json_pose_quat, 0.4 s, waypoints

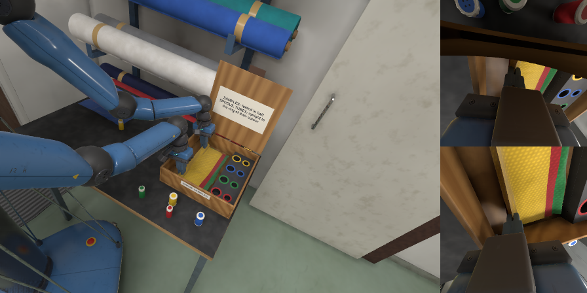R 513 163 50, 17 -13 -98, 78 -59 21, 2. L 633 323 48, 16 -13 -98, 78 -59 21, 2. Base. Camera 401 -406 753, 30 68 -67, 95 -20 22
{"right": {"position": [0.513, 0.163, 0.050], "rotation": [0.095, 0.890, 0.443, 0.047], "gripper": 0.002}, "left": {"position": [0.633, 0.323, 0.048], "rotation": [0.093, 0.890, 0.444, 0.046], "gripper": 0.002}, "base": [0.000, 0.000, 0.000]}

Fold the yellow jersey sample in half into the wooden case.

{"right": {"position": [0.512, 0.166, 0.046], "rotation": [0.093, 0.890, 0.443, 0.046], "gripper": 0.000}, "left": {"position": [0.631, 0.323, 0.044], "rotation": [0.092, 0.890, 0.444, 0.046], "gripper": 0.000}}
